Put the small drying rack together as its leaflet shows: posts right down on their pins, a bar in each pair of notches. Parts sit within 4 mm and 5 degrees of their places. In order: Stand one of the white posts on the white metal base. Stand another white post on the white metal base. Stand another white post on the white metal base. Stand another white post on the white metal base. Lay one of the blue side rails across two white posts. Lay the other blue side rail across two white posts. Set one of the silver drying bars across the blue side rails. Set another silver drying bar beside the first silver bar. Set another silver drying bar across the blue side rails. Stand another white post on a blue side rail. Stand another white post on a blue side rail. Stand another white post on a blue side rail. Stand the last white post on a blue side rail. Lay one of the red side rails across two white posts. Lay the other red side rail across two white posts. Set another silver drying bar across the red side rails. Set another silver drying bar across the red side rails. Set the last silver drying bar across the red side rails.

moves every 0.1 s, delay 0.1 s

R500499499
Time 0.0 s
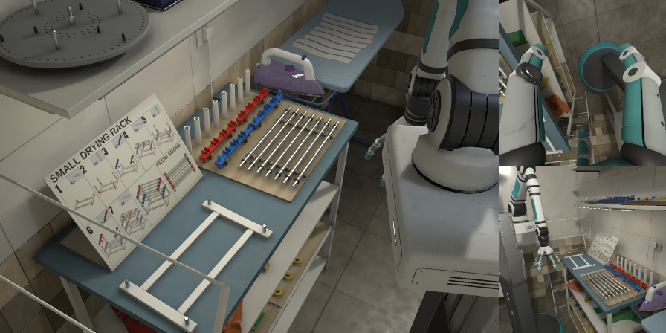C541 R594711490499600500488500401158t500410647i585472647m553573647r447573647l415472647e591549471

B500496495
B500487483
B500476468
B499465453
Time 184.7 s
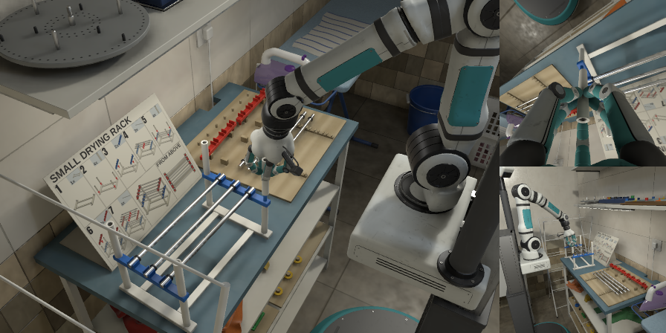C541 R504700474488597521409480538012t500486645i514495646m509511645r492511645l488496646e598586456

R502503503503500501500
R502503502503500501500
R501504501
R501506501
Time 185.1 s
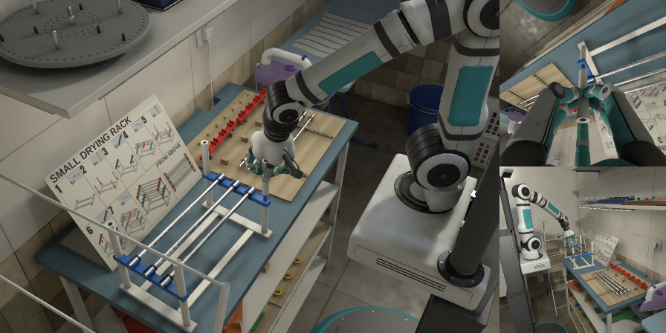C541 R504702475487596524410478537012t500486645i514495646m509511645r492511645l488496646e597586456

R501508501
R502508501
R502508501
R501508501
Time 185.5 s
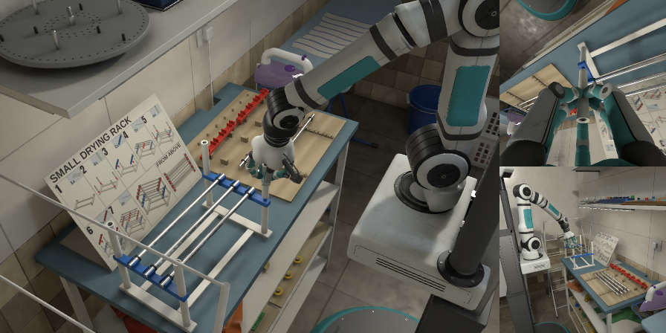C541 R504706475487596524410478537012t500486645i514495646m509511645r492511645l488496646e595586456

R501508501
R501506501
R501503501
hold
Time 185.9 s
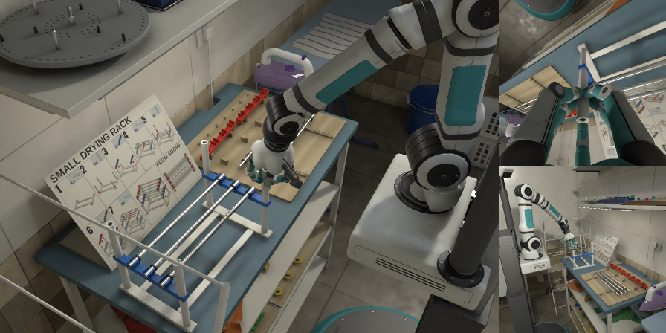C541 R504709475486596524410478537012t500486645i514495646m509511645r492511645l488496646e593586456

hold
Rt501513492i482503489m492485490r507487491l513507492
Rt501499501i498499499m499495498r499498500l498502500
Rt500474508i540486509m513515507r485519508l457487509
Rt500440506i579474498m535548506r465548506l415473495
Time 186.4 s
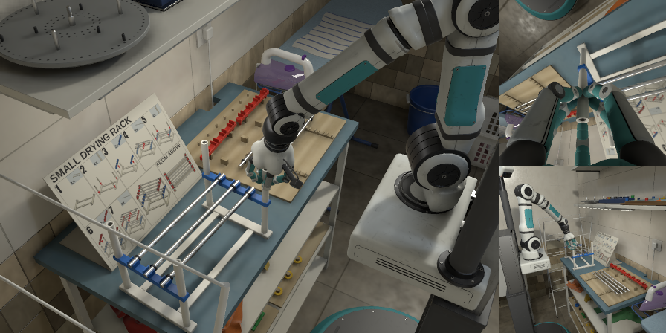C541 R504709475486596524410478537018t500480648i519493648m511512646r489512647l481494649e593586456

Rt500433500i591471484m536552503r461556501l413471486
Rt500451494i565480477m532547495r472540497
Rt500476493m518526493r485522494l473491484
Rt500491497i512497491m510515495r491513495l488496491
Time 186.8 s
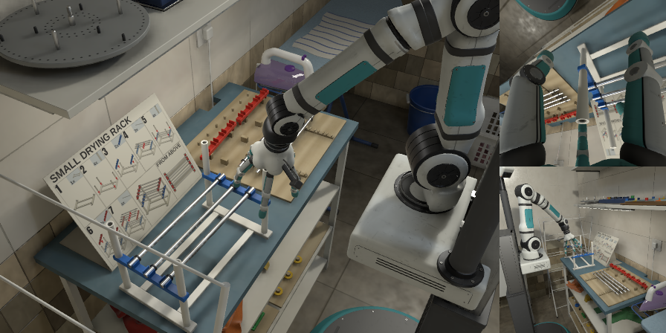C541 R504709475487596524410478537150t500414648i606465635m549566649r453565650l397466637e593586456

Rt500497499i507498494l490497492
Rt500499500
Rt500499500r499502499
R501497501t500507500m499498500r501498500
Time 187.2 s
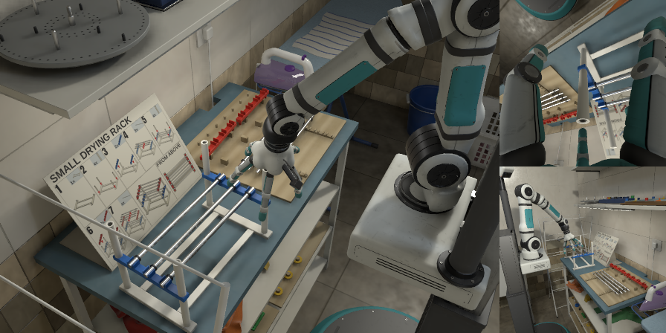C541 R504709475487596524410478537158t500410647i613463629m553573647r447573647l387463629e593586456

R501492500t500511500m497495500r504495500
R501487500t500512500m495493500r505493500
R501486501t500509500m494492500r506492500
R501486501t500506500m494492500r506492500
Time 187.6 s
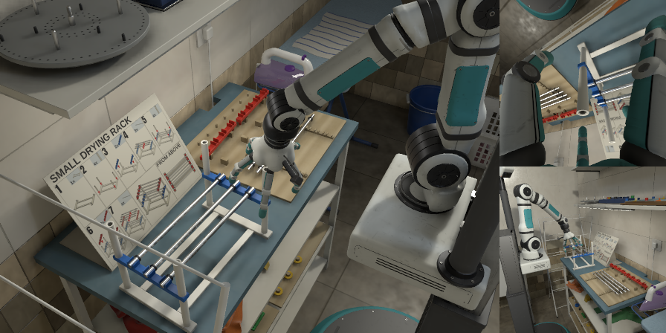C541 R504705475487596524410478537143t500423647i613463629m548565647r453565647l387463629e596586456

R500485501t500505500m493491500r506491500
R500484503t500504500m494492500r506491500
R500483511499501500500t500505500m494492500r507491500
R499483521499502499500t500505500m494491500r507491500
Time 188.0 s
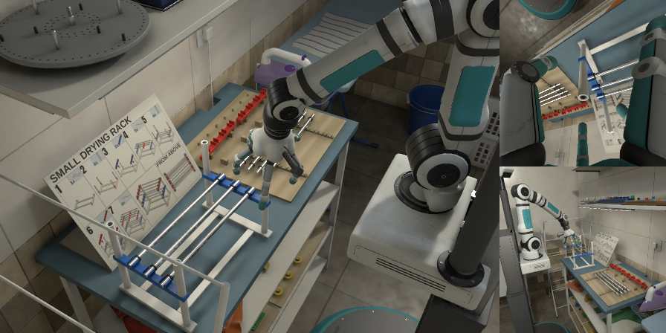C541 R504698477487596524410478538122t500429647i613463629m541556647r460555647l387463629e600586456

R497485532498503498500t500506500m494491500r507491500
R496489539498503498500t500507500m493491500r507491500
R495493542498503497500t500508500m493491500r507491500
R494496542499503497500t500508500m493491500r507491500
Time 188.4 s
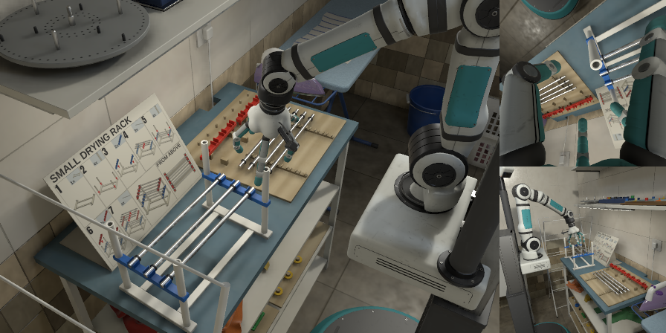C541 R502693493491597521411483542100t500437647i613463629m533545647r468544647l387463629e596586456

R491501542499503498500t500508500m493491500r507490500
R489505541499503498500t500508500m493490500r507490500
R487510539499502498500t500509500m493490500r507490500
R486514537499501498500t500510499m493490499r507490499
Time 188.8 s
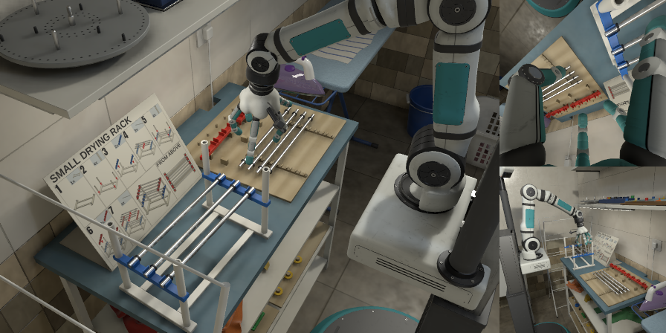C541 R497695510495598519412487546075t500447647i613463629m525534647r476533647l387463629e583587462

R485517535t500511499m493490499r507490499
R483518533500500499500t500511500m493490500r507490500
R483519532500500498500t500511500m494491500r503496500
R484521532499500498500t500511500m497496500r503496500
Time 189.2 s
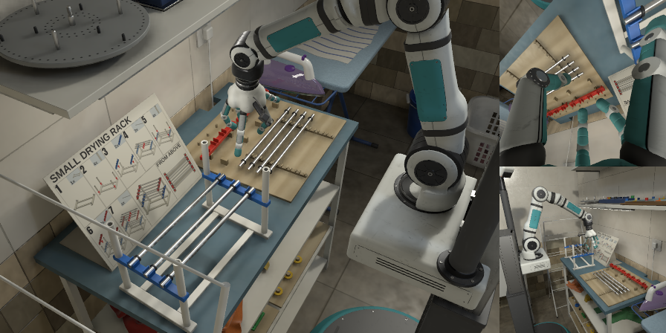C541 R490704525499598517412491546049t500461647i613463629m517523647r483523647l387463629e568592472

R484521532t500511500m497497500r502497500
R484520532500500499500t500511500
R484520532499499499500t500503499i499500501m497496499r503496499l501500501
R484521532499499499500t500500499i499500500m500499500r500499500l501500500
